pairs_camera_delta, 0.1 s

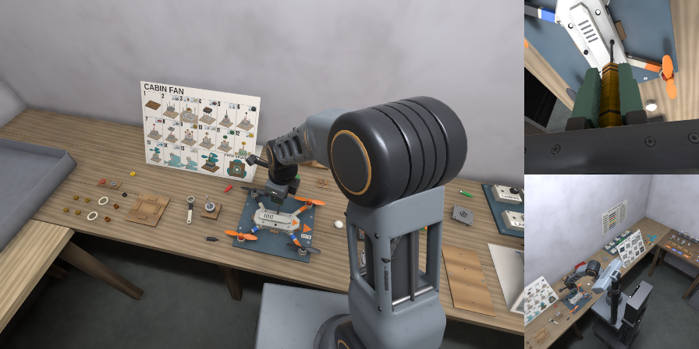R 50 64 734, 0 62 79, 44 -71 56, 17. Base. Head 8 52. Camera 748, 0 -62 -79

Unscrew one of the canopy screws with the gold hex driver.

position x=+0 y=+0 z=+0 rotation rx=+0.0 ry=+17.5 rz=+22.4 grip=-17 | base forward=+0 left=+0 turn_left=+0.0
